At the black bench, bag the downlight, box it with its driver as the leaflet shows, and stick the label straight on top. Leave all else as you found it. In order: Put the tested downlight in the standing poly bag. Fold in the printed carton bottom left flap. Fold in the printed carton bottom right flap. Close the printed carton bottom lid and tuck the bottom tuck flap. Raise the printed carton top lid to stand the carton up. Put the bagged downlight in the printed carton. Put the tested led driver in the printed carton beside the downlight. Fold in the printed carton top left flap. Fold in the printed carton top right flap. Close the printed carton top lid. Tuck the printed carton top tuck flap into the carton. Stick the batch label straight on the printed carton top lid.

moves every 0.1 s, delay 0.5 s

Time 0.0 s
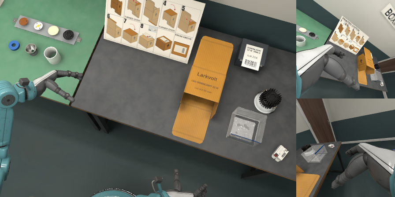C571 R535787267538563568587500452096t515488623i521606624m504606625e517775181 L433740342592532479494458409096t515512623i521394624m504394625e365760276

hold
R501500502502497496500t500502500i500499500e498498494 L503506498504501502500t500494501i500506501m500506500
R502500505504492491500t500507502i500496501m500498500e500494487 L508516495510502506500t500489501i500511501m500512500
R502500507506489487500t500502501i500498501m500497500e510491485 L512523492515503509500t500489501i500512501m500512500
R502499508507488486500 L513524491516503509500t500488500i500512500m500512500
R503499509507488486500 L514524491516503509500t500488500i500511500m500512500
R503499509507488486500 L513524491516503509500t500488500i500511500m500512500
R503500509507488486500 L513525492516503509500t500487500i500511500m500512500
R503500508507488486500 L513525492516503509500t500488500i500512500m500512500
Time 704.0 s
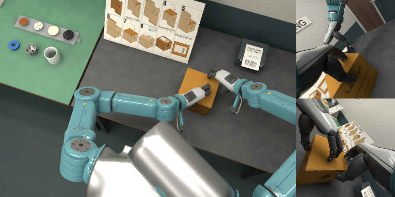C571 R565781360488598517443479580062t515508624i521585626m504585625e618696287 L548787347531592523425539446066t515494625i521413626m504412625e442755333

hold
hold
hold
Rm499499501
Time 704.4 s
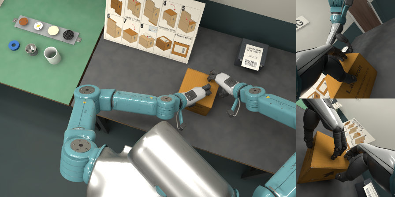C571 R566785359488598518446479581062t515508624i521585626m504586625e620700286 L549787347530593520422536448067t516494625i521413626m504412625e442754334

R500500500i500500499 L500502500500501500500
R500494500 L499502500502501497500
R501488501 L498501498503500495500
R501485503i500501500 L497499496504500494500
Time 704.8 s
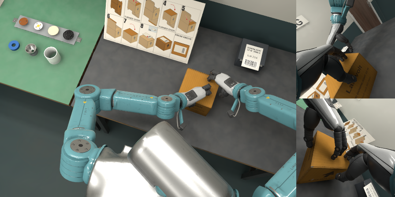C571 R566786359488598518446478581062t515508624i521585626m504586625e620700286 L549787347530593520422536448067t516494625i521413626m504412625e442754334

R501489503m501500500 L497498496503500495500t500501500i500497500m500498501
R501493502 L498499497502500497500m500498500
R501497501 Li500498500
hold
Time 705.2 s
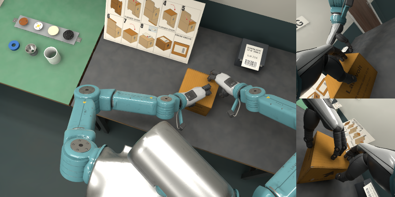C571 R566784359488598518446479581062t515508624i521585625m503585626e620697286 L548787347532592522423539449067t516495625i521413626m504412625e441755333

hold
hold
hold
hold
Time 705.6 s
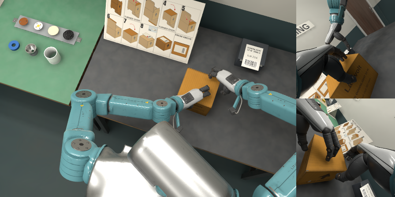C571 R566780360488598517446479581062t515508624i521586625m504585626e619694287 L548787346538589525426545450069t515495625i521411626m504411625e438757331

hold
hold
hold
hold
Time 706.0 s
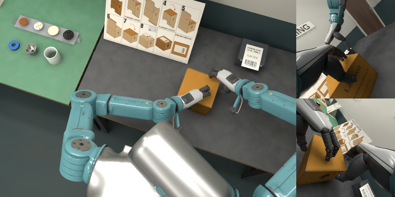C571 R566780360488598517446479581062t515508624i521586625m504585626e619694287 L548787346538589525426545450069t515495625i521411626m504411625e438757331

hold
hold
hold
hold
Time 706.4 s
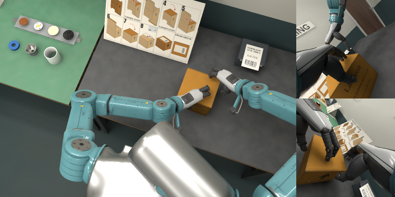C571 R566780360488598517446479581062t515508624i521586625m504585626e619694287 L548787346538589525426545450069t515495625i521411626m504411625e438757331

hold
hold
hold
hold
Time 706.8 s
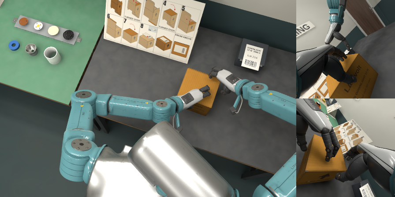C571 R566780360488598517446479581062t515508624i521586625m504585626e619694287 L548787346538589525426545450069t515495625i521411626m504411625e438757331

hold
hold
R506488503501500500500t500503500i500495501m500496500 L497491496
R513478506503499501500t500509500i500490501m500491500 L494482495498498499500
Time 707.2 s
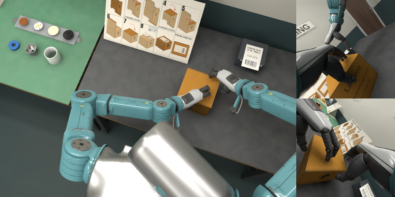C571 R566780360488598517446479581062t515508624i521586625m504585626e619694287 L548787346538589525426545450069t515495625i521411626m504411625e438757331

R515484506507497504500t500512500i500487500m500488499 L489479503494494498500
R516500505512496507500t500510500i500494500m500494500 L485481513490490498500e492490507
R518510505515496508500t500503500i500495500m500495500 L483484521488488499500
R519512506517496508500t500503500i500498500 L483485524487487499500
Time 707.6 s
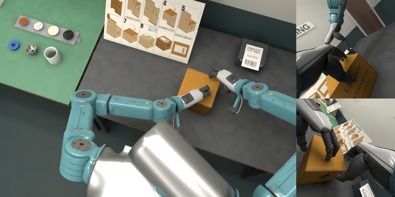C571 R567778361488598518446479581061t515509624i521585625m504584626e619692286 L547786345537589525426545450069t515495625i521411626m504411625e438757331

R518513505517496508500t500502499i500495499m500497499 L481488524486487498500
R518513505516498508500t500501500i500499500m500499500 L480491524486487498500
R517513505516501508500t500501500 L479495526487487498500
R516513505516503508500 L480498526487487498500
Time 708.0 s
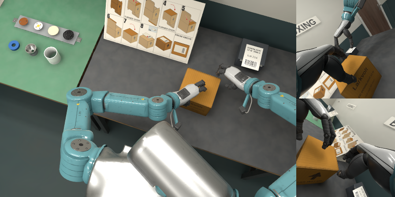C571 R573775364479593531444462574040t515520625i521575626m504575626e627704277 L541777349537591518434540436069t515495625i521411626m504411625e435753333

R516513504515506508500 L479501526487486498500
R514513505514508508500 L480502525488487498500e490492502
R513513505514510508500 L487502516492492499500
R513512505513512508500
